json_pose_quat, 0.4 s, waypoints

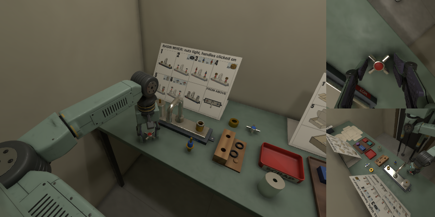R 565 318 26, 0 0 -100, -71 71 0, 55. Base. Head 31 40. Camera 229 44 523, 66 40 -64, 52 -86 0
{"arm": {"position": [0.565, 0.318, 0.026], "rotation": [0.001, 0.382, -0.924, 0.000], "gripper": 0.055}, "base": [0.000, 0.000, 0.000], "head": [0.544, 0.691]}

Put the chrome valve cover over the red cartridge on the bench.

{"arm": {"position": [0.565, 0.317, 0.047]}}
